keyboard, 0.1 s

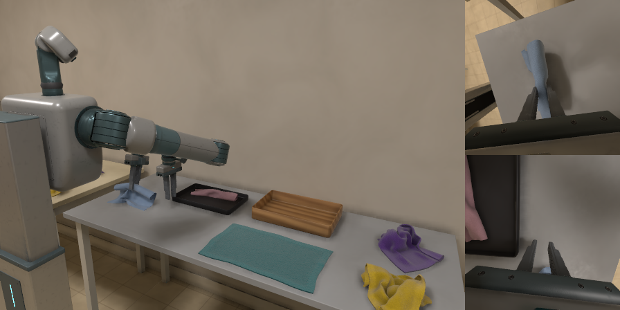R -300 657 1522, 0 100 0, -54 0 -84, 30. L -507 649 1616, -13 96 -24, 47 27 84, 23. Base. Camera 1532, 0 28 96, 100 -1 0

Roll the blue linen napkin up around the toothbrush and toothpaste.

L> d3 f5 w6 k1 j1 x3
